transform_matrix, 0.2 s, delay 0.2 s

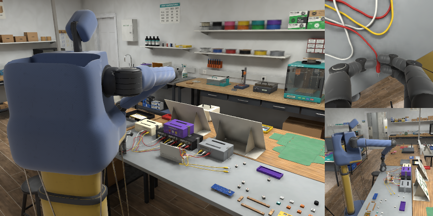R 567 7 2, 0 0 -100, -94 -34 0, 4, tips 0 -17 158, 15 5 160, -15 14 160. Base. Camera -1071 -642 890, 93 19 -30, 20 -98 -1
matrix: 0.345 -0.939 0.002 0.567 -0.939 -0.345 0.003 0.007 -0.002 -0.003 -1.000 0.002; gripper: 0.004; thumb: 0.000 -0.017 0.158; index: 0.015 0.005 0.160; middle: -0.015 0.014 0.160
base: 0.000 0.000 0.000

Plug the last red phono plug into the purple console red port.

matrix: 0.345 -0.938 0.002 0.567 -0.938 -0.345 0.003 0.007 -0.003 -0.003 -1.000 0.005; gripper: 0.000; thumb: 0.000 -0.013 0.157; index: 0.015 0.005 0.159; middle: -0.015 0.012 0.159
